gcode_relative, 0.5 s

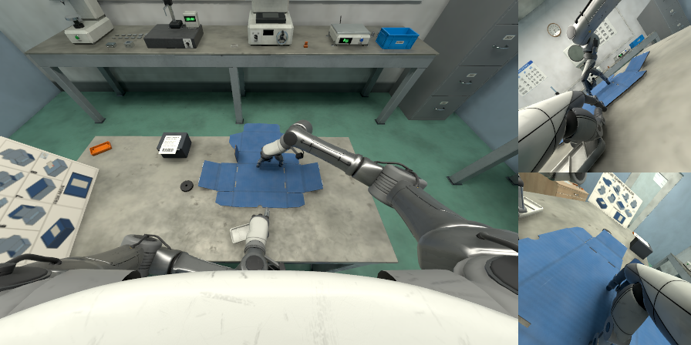R 605 -49 17, 2 0 -100, 1 100 0, 61, tips 10 -1 134, 14 105 136, 7 47 79, -11 43 70. L 334 -12 -11, 39 -1 -92, -92 11 -39, 0, tips 27 -86 102, 31 -112 133, 5 -43 71, -11 -41 63. Base. Head 0 56. Camera 120 0 677, 56 0 -83, 0 -100 0

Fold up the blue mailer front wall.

T1 G91 G1 X0.0 Y0.0 Z0.0 A0.0 B0.0 C0.0 S63.2
T2 G91 G1 X8.2 Y-0.8 Z5.3 A-0.2 B-9.0 C0.0 S0.0
T2 M100 (index) -0.5 -3.6 -0.8
